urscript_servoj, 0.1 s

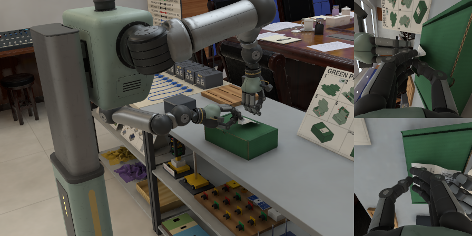R joints 103 10 -122 81 -61 12 -21, 600 -58 136, 8 0 -100, -99 -6 -8, 0, tips 0 -9 145, 23 2 146, 0 6 147, -23 3 146. L joints 8 11 -74 107 65 -26 3, 509 -49 133, 96 -17 -22, -24 -6 -97, 0, tips 0 8 144, 23 0 144, 0 -5 147, -23 1 144. Torso joints 784. Base. Camera -418 -1166 738, 47 79 -38, 84 -53 -7
servoj([1.7918, 0.1727, -2.1221, 1.4129, -1.0637, 0.2109, -0.3737]) # right
rq_move(255) # right
set_thumb([0.000, -0.009, 0.145]) # right
set_index([0.023, 0.002, 0.146]) # right
set_middle([0.000, 0.006, 0.147]) # right
set_ring([-0.023, 0.003, 0.146]) # right
servoj([0.1474, 0.1941, -1.2853, 1.8609, 1.1385, -0.4625, 0.0514]) # left
rq_move(255) # left
set_thumb([0.000, 0.008, 0.144]) # left
set_index([0.023, 0.000, 0.144]) # left
set_middle([0.000, -0.005, 0.147]) # left
set_ring([-0.023, 0.001, 0.144]) # left
set_torso([0.784])
set_base([0.000, 0.000, 0.0000])

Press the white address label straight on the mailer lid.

servoj([1.7657, 0.1536, -2.1246, 1.3976, -1.0518, 0.1943, -0.3665]) # right
rq_move(254) # right
set_thumb([0.000, -0.006, 0.144]) # right
set_middle([0.000, 0.003, 0.146]) # right
set_ring([-0.023, 0.002, 0.145]) # right
servoj([0.1364, 0.1956, -1.2734, 1.8780, 1.1262, -0.5241, 0.0436]) # left
set_thumb([0.000, 0.002, 0.141]) # left
set_index([0.023, 0.001, 0.144]) # left
set_middle([0.000, 0.009, 0.140]) # left
